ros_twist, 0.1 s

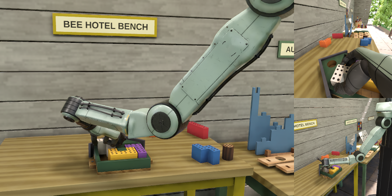R 569 -400 71, 21 -56 -80, -93 -36 0, 61, tips 20 15 149, 31 95 150, 9 95 150, -14 51 67. Base. Camera 283 715 460, 11 -98 -18, -99 -11 2

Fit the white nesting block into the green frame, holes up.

twist: {linear: {x: 0.005, y: -0.001, z: -0.021}, angular: {x: 0.00, y: 0.00, z: 0.00}}
gripper: {position: 0.047}
thumb: {thumb_x: -0.010, thumb_y: -0.125, thumb_z: 0.015}
index: {index_x: 0.005, index_y: 0.065, index_z: 0.005}
middle: {middle_x: 0.005, middle_y: 0.065, middle_z: 0.010}
ring: {ring_x: 0.000, ring_y: 0.000, ring_z: 0.000}
cmd_vel: {linear: {x: 0.000, y: 0.000}, angular: {z: 0.00}}
